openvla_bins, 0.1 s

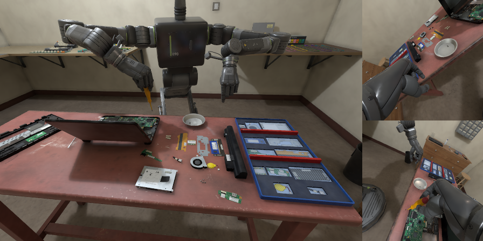R -141 -132 663, 15 69 71, 97 3 -24, 8, tips 15 30 125, 15 60 126, 7 45 63, -10 43 56, -22 41 51. L 196 -104 750, 2 84 54, 19 -53 82, 9, tips 15 -30 125, 15 -64 126, 6 -43 75, -10 -40 66, -21 -39 60. Base. Camera 399, -2 -84 -54

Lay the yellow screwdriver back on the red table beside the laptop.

113 127 132 133 150 141 0 128 128 128 128 128 128 128 128 128 128 128 128 128 128 128 128 128 128 128 128 128 25 128 128 128 128 128 128 128 128 128 128 128 128 128 128 128 128 128 128
